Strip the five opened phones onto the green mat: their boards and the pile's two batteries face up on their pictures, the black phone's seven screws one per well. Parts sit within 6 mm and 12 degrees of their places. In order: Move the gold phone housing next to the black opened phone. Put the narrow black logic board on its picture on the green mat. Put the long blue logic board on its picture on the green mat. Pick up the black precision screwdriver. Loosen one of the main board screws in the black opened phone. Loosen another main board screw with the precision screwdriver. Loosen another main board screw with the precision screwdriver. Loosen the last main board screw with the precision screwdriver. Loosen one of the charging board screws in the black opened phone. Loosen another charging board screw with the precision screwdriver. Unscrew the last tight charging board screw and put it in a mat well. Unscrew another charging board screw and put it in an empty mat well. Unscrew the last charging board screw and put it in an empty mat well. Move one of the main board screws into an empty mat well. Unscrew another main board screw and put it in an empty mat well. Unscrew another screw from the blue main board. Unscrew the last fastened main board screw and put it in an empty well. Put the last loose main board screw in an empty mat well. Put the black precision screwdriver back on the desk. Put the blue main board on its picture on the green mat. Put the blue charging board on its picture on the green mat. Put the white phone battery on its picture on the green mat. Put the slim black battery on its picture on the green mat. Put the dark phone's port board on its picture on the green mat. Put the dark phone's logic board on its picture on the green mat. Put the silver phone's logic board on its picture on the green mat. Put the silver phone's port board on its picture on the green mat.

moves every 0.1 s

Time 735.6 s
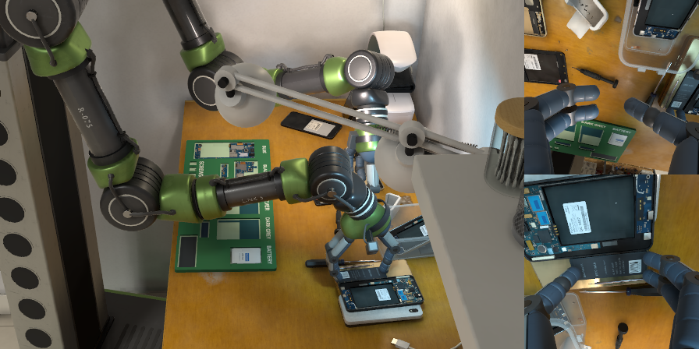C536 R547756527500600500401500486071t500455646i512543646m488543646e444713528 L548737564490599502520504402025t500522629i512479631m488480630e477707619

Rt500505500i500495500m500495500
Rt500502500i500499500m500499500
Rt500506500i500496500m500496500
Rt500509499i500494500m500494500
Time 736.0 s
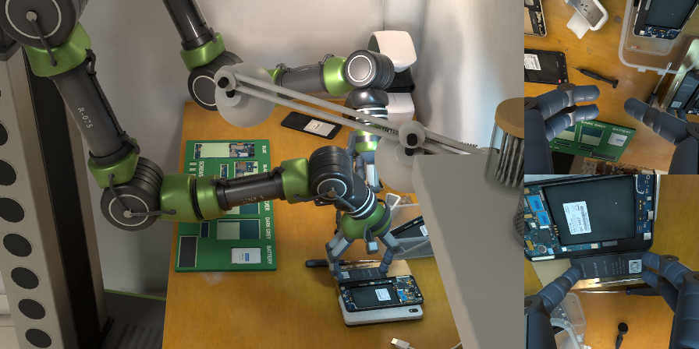C536 R547756527499600500401500486070t500455646i512542646m488543646e444713528 L548737564490599502520504402025t500522629i512479631m488480630e477707619

Rt500510499i500493500m500493500
hold
hold
R499499501
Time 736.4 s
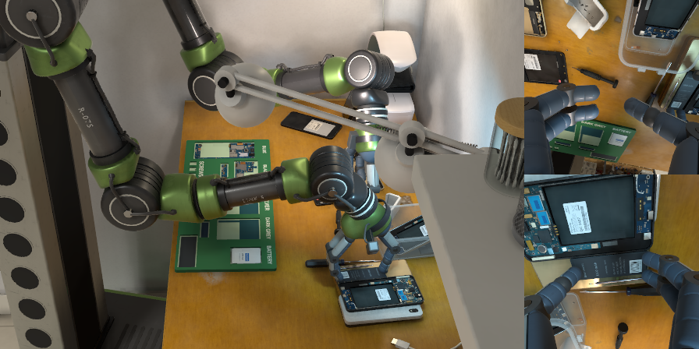C536 R547756527499600500401499486070t500456645i512543647m488543647e444713528 L548737564490599502520504402025t500522629i512479631m488480630e477707619

R499497501
R499494501
R499490502
R499484502
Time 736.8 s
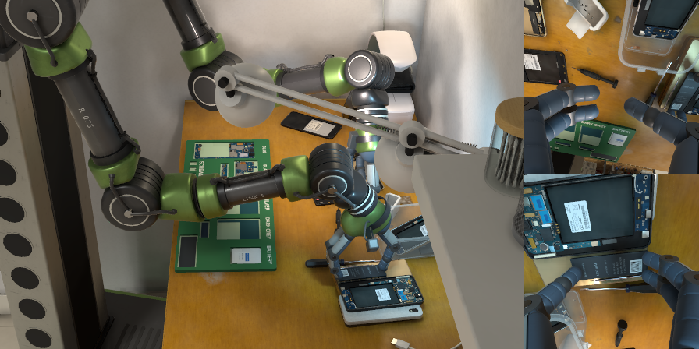C536 R546754528499600500401499486070t500456645i512543647m488543647e444713529 L548737564490599502520504402025t500522629i512479631m488480630e477707619

R499480502
R499484501
R500490501
hold
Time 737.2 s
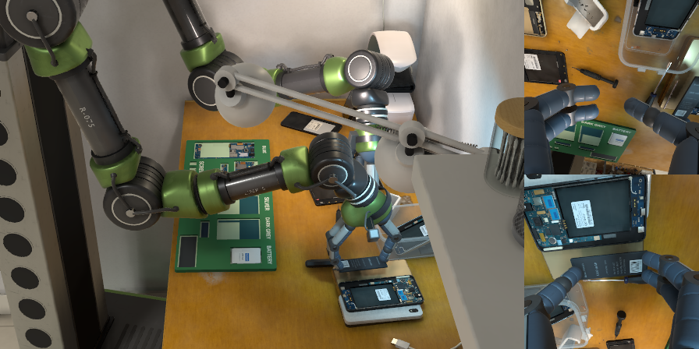C536 R547749528499600500401499486070t500456645i512543647m488543647e445713529 L548737564490599502520504402025t500522629i512479631m488480630e477707619

hold
hold
R488495499501495494500 L499500499
R476490498503490488500 L498500498500500499500
